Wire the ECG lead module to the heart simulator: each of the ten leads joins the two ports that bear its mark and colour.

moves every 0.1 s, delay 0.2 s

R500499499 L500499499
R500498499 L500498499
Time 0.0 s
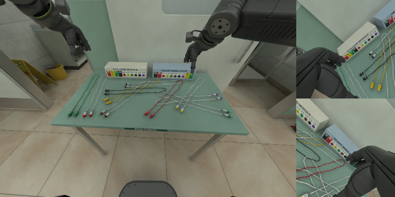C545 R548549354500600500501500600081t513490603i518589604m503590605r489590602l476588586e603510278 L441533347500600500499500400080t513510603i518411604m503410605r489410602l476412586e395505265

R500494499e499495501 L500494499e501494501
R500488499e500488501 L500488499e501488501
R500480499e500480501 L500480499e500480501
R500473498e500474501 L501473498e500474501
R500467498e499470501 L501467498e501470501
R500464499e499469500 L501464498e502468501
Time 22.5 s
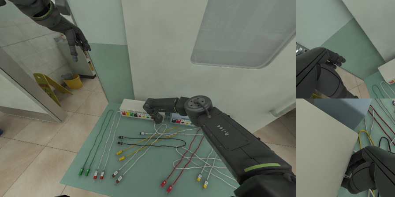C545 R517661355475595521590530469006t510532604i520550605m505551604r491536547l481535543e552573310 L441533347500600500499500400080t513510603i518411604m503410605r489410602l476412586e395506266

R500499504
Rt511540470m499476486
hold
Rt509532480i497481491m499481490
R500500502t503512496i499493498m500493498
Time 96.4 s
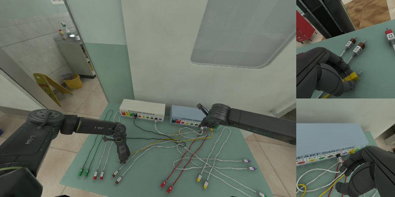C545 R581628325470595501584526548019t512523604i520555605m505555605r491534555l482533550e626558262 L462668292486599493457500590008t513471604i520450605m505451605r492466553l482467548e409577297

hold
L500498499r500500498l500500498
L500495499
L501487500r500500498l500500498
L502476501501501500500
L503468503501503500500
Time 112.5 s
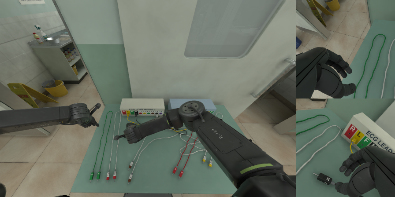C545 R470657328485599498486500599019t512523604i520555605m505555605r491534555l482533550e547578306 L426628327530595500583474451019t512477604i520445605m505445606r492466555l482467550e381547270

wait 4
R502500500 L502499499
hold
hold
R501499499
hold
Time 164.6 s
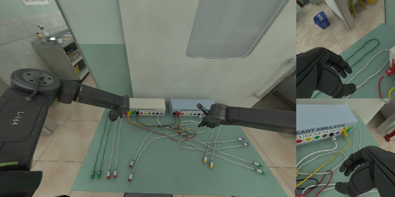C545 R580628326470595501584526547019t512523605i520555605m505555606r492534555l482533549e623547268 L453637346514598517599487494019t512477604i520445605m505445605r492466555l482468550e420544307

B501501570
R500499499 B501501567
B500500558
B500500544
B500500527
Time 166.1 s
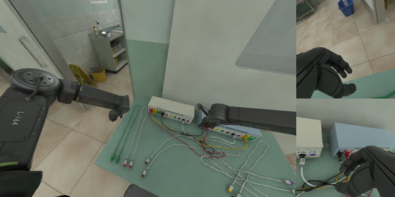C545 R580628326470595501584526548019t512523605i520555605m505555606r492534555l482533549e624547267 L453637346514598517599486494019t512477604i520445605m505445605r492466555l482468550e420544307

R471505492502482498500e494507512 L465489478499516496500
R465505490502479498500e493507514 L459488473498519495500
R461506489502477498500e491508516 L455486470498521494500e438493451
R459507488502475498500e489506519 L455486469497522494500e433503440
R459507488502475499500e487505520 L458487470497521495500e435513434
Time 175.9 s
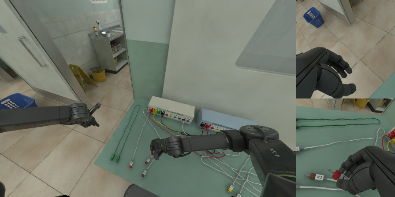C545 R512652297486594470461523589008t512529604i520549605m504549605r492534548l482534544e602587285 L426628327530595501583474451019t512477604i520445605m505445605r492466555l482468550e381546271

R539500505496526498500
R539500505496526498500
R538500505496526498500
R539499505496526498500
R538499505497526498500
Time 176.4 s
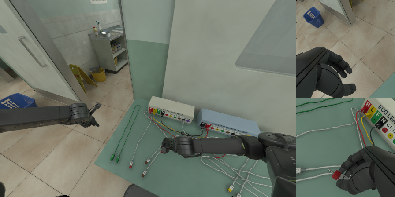C545 R527652299478593470495529595008t512529604i520549605m504549605r492534548l482534544e611584276 L426628327530595501583474451019t512477604i520445605m505445605r492466555l482468550e381546271

R539499505497526498500
R538499505497526498500
R538500504497526498500
R538500504497526498500
R538499505498526498500 L500499499
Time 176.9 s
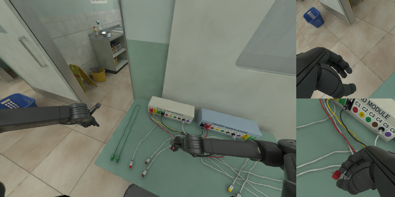C545 R542652301470592475528534590008t512529604i520549605m504549605r492534548l482534544e617580269 L426628327530595501583474451019t512477604i520445605m505445605r492466555l482468550e381546271

R539499505498526498500e511486487
R539499505498526498500
R539499504499526498500
R539499504499526498500
R538499504499526498500
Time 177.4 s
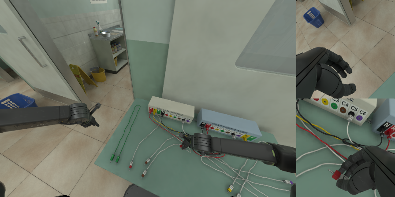C545 R558652304464592484560536571008t512529604i520549605m504549605r492534548l482534544e623575262 L426628327530595501583474451019t512477604i520445605m505445605r492466555l482468550e381546271

R538500504499526499500t501518493i498490496r500501499l500501499
R538499504499526499500
R538499504500526499500
R539499505500526498500
R539499505500526498500m500490496r499501500l500501500
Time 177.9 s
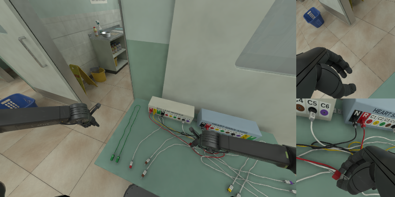C545 R571652306462592494580536549008t512529604i520549605m504549605r492535547l482534543e625572258 L426628327530595501583474451019t512477604i520445605m505445605r492466555l482468550e381546271

R539499504500526498500
R538499504500526498500
R538499504501526498500
R537499504501526498500
R538499504502526498500
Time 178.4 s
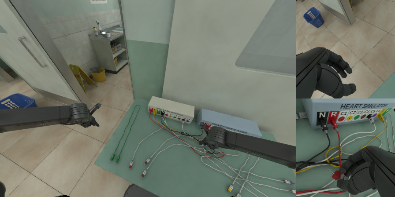C545 R587652309465593508593534515008t512529604i520549605m505549606r491536547l481536543e627568253 L426628327530595501583474451019t512477604i520445605m505445605r492466555l482468550e381546271

R538499505502526497500
R537501506502525497500
R535505508501523498500
R530510510501519498500
R524515512501514499500
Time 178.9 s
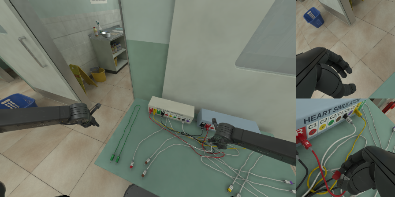C545 R600652311472594520594531486008t512529604i520549605m505549606r491536547l481536543e628566252 L426628327530595501583474451019t512477604i520445605m505445605r492466555l482468550e381546271

R517517512501509499500
R511516510
R505512507
hold
hold
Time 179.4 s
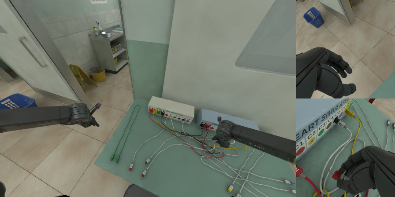C545 R610657316477594526590530469008t512529604i520549605m505549606r491536547l481536543e627569255 L426628327530595501583474451019t512477604i520445605m505445605r492466555l482468550e381546271

R500500500
hold
Rt503518494m500490495
hold
hold
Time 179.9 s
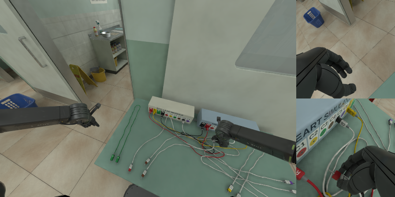C545 R611659317478594526590530469008t512529604i520549605m505549606r491536547l481536543e626570256 L426628327530595501583474451019t512477604i520445605m505445605r492466555l482468550e381546271

hold
R499499499
hold
hold
R501500504
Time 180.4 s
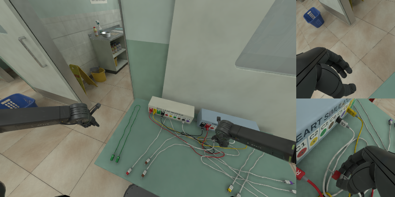C545 R610659317478594526590530469008t512528605i520549605m506549605r491536547l481536543e626570256 L426628327530595501583474451019t512477604i520445605m505445605r492466555l482468550e381546271

R503501510500499500500
R507503520
R511504528501499500500e492507518
R511504531
R511503528501499500500
R508501522
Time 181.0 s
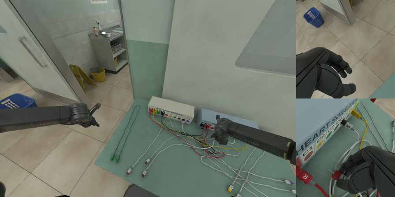C545 R612660322477594526590530469008t513528605i520549605m506549605r491536547l481536543e625572259 L426628328530595501583474451019t512477604i520445605m505445605r492466555l482468550e381546271

R507500517
R504499512
R503499508
hold
hold
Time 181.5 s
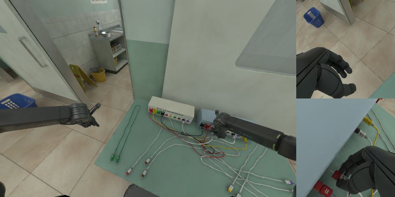C545 R616661331477594526590531470008t513528605i520549605m506549605r491536547l481536543e622574264 L426628327530595501583474451019t512477604i520445605m505445605r492466555l482468550e381546271

hold
hold
R500499501500501500500t503530485i497485494m499486493l501499501
R500499501500503500500t507543471i496477488m498479487
R500499503499505500500t508545467i496476487m497478486
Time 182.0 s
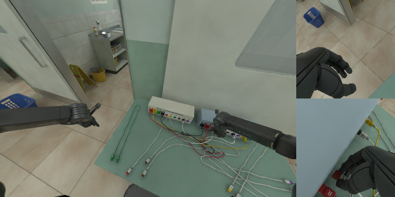C545 R616661332477594526590531470008t513528605i520549605m506548605r491536547l481536543e622574265 L426628328530595501583474451019t512477604i520445605m505445605r492466555l482468550e381546271

R500499505499506500500t508545467i496475487l500500499
R500499506498506500500m497477485
R501499507498506501500i496475486m498476484
R501499508498505501500i496474486
R502500508499504501500
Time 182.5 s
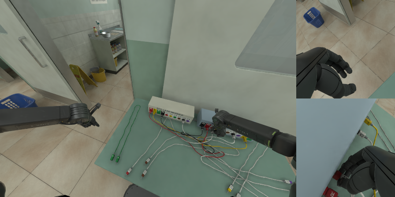C545 R616660333478594526588530464006t512530604i520549605m505549605r491536547l482535543e621575266 L426628328530595501583474451019t512477604i520445605m505445605r492466555l482468550e381546272

R502499508
R502500509
hold
R501500508
hold
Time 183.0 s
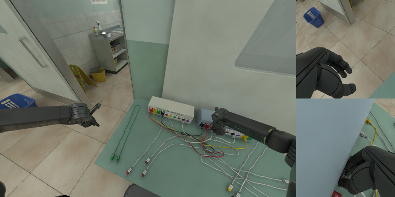C545 R617660335478594525586530459006t510530604i518549605m505549605r491536547l482535543e620576270 L426628328530595501583474451019t512477604i520445605m505445605r492466555l482468550e381546273

hold
hold
hold
hold
R499499505500502500500
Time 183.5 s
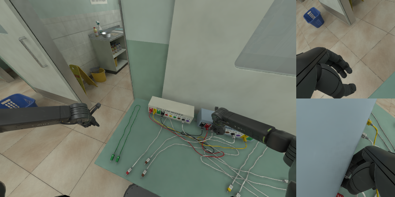C545 R617661336479594525586530459006t510531604i518549605m505550606r491536547l482535543e619576270 L426628328530595501583474451019t512477604i520445605m505445605r492466555l482468550e381546272

R498499506500503500500
R498499507499504500500
R497498508499505501500
R496498508
R496498508500503501500e496498508
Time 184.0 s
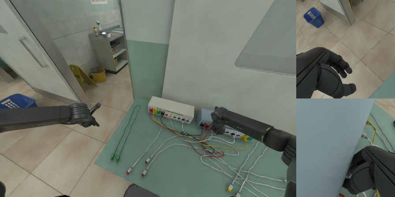C545 R617661336480595524585529456006t509531603i518549606m505550606r491536547l482535543e618577271 L426628328530595501583474451019t512477604i520445605m505445605r492466555l482468550e381546272

hold
R496498507
hold
hold
hold
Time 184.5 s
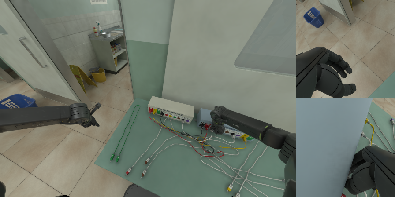C545 R616661336480595524583529453006t508532603i518550606m505551606r491536547l482535543e617576273 L426628328530595501583474451019t512477604i520445605m505445605r492466555l482468550e381546273

R497499504t506524488i499486494m499485493
R498499502t500499500i500499500m500499500
R499500499502497500500i500501500m500501500
R500501497503494500500t500498500i499501500
R500501495504491499500t501498500i499500499m500500499
R500499494504490499500t501497500i499501499m500501499
R500496494503491499500t502492501i500504499m500504499r500500501l500500502
R501491492502493499500t503493501i501504499m500503499r500498505l500499503
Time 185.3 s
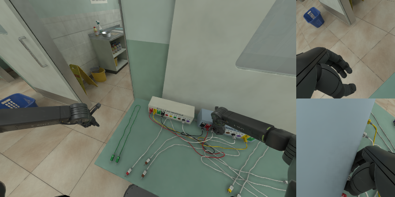C545 R617661335479595525585530457011t508530603i518553606m505554607r491536547l482535543e619575269 L426628327530595500583474451019t512477604i520445605m505445605r492466555l482468550e381546271

R498483485502494499500t503495501i502501499m500500499r500499504l501498505
R494476475502494499500i501499500m500498500l500499503
R487470463502495500500t502500501r500500502
R482468455501496500500l500500501
R482473458r500500502
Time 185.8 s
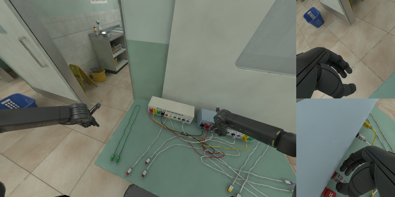C545 R616657331478594526590530467021t511523604i520556605m505556605r491535551l482533547e623572264 L426628327530595501583474451019t512477604i520445605m505445605r492466555l482468550e381546271

R485480467l501500501
R491488480r500500502l501500501
Rl500500501
Rl500500501
Rr500500501l500500501
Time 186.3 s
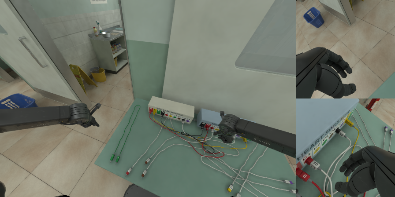C545 R610647318477594527591530471019t513523605i519555605m505555606r491534554l482533548e628565254 L426628328530595501583474451019t512477604i520445605m505445605r492466555l482468550e381546272

hold
Rr500499501
Rl501500501
R497498500500498500500
R494496501500496500500
R488492503500491500500
R483488504500486499500
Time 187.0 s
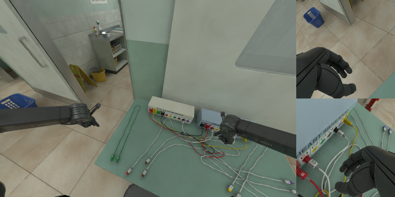C545 R610647317477594526591530471019t513523605i519555605m505555606r491533556l482533550e628564253 L426628327530595501583474451019t512477604i520445605m505445605r492466555l482468550e381546271

R477484507500481499500
R472481508500477499500
R470480509500475499500
R468479509500474499500
R468479509500474498500
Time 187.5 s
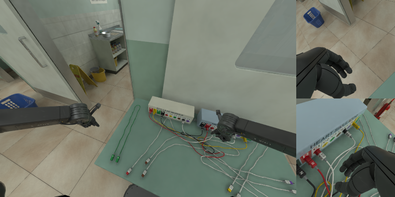C545 R603643319474594521595529488019t513523605i519555605m505555606r491533556l482533550e628564254 L426628327530595501583474451019t512477604i520445605m505445605r492466555l482468550e381546271

R468479509500474498500
R469480509499474498500
R469480509500474499500
R470481509500476499500
R473482507500479499500
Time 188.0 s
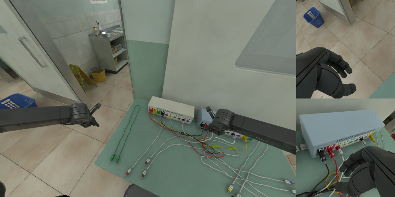C545 R591635322470595511594527521019t513523605i519555605m505555606r491533556l482533550e627564257 L426628327530595501583474451019t512477604i520445605m505445605r492466555l482468550e381546271

R479486505500483499500
R486490503500488500500
R492494502
hold
hold
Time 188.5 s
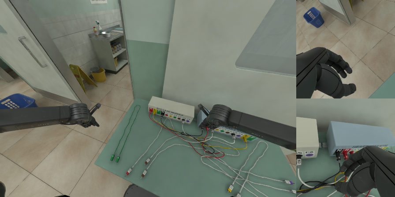C545 R582629325470595502585526545019t513523605i519555605m505555606r491533556l482533550e626564260 L426628327530595501583474451019t512477604i520445605m505445605r492466555l482468550e381546271

hold
hold
B500497499
B498489495
B496477490
B494465484
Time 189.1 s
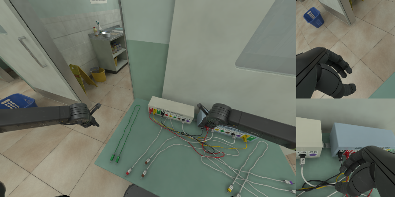C545 R581628326470595501584526547019t513523605i519555605m505555606r491533556l482533550e627564260 L426628327530595501583474451019t512477604i520445605m505445605r492466555l482468550e381546271

B493454479
B491446475
B490440473
B490437471
B490436471
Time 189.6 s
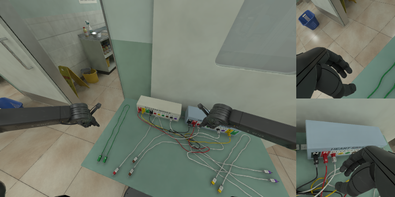C545 R581628325470595501584526547019t513523605i519555605m505555606r491533556l482533550e627564260 L426628327530595501583474451019t512477604i520445605m505445605r492466555l482468550e382546271

B489438472
B490442474
R499499498 B491449476
B493458480
B495469486
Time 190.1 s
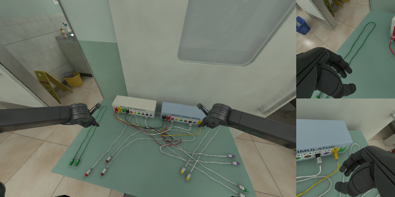C545 R580628325469595501584527547019t513523605i519555605m505555606r491533556l482533550e625564260 L425628327530595501583474451019t512477604i520445605m505445605r492466555l482468550e380546271

B498481492
hold
hold
hold
hold
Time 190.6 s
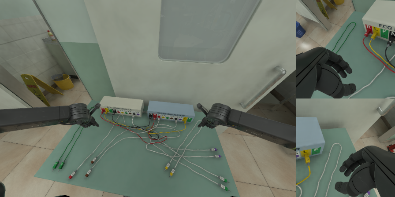C545 R580628326469595501584527547019t513523605i519555605m505555606r491533556l482533550e624564261 L425628328530595501583474451019t512477604i520445605m505445605r492466555l482468550e379546271

hold
hold
hold
hold
hold
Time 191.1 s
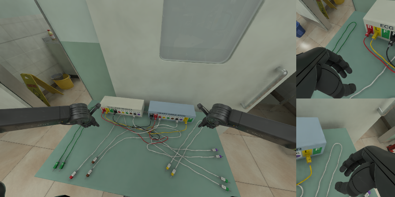C545 R581628326469595501584526547019t513523605i519555605m505555606r491533556l482533550e626564260 L426628327530595501583474451019t512477604i520445605m505445605r492466555l482468550e381546271

R498500498500498500500
R497501496500496500500
R493503492501491500500
R489505489501486499500
R484507486501480499500
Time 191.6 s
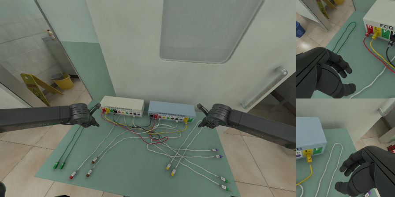C545 R580628325469595501583526548019t513523605i519555605m505555606r491533556l482533550e626564260 L426628327530595501583474451019t512477604i520445605m505445605r492466555l482468550e381546271

R481509484501477499500
R479510483501474499500
R479510482501474500500
R479510481502473500500
R479510481502473500500
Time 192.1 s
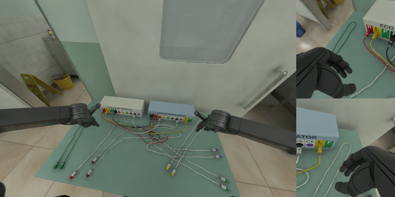C545 R575631320471596495569525568019t513523605i519555605m505555606r491533556l482533550e627564258 L426628327530595501583474451019t512477604i520445605m505445605r492466555l482468550e381546271

R479510481503473500500
R478510481503474500500
R479511481503474500500
R478511481503474500500
R479511481503474500500
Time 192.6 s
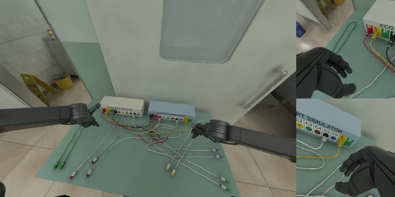C545 R567635314475596488541522588019t513523605i519555605m505555606r491533556l482533550e627565256 L426628327530595501583474451019t512477604i520445605m505445605r492466555l482468550e381546271

R478510481504473500500
R478510480504473500500
R478510480504473500500
R478510480504474501500
R478511480505474501500
